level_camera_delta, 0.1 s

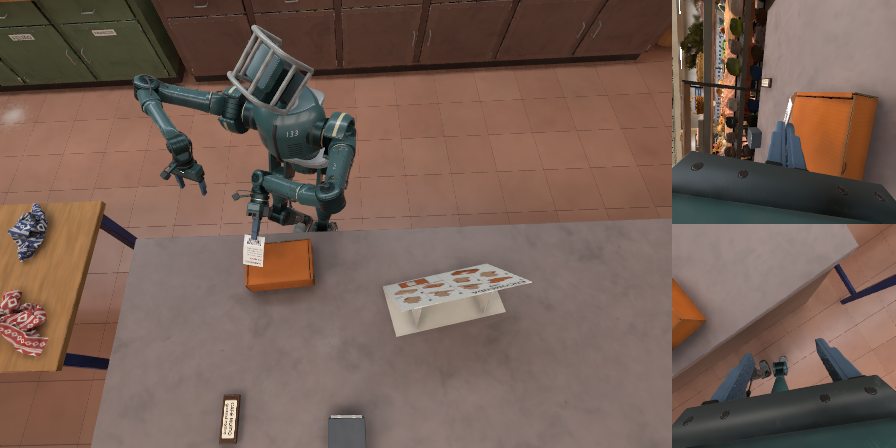R -596 1199 710, -10 96 -25, -94 -1 34, 85. L -345 1218 516, -16 46 -87, 8 89 45, 0. Base. Camera 1414, -4 91 42, 100 4 0

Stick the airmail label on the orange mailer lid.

R500500500500500500500 L500500500500500500501 B512472557
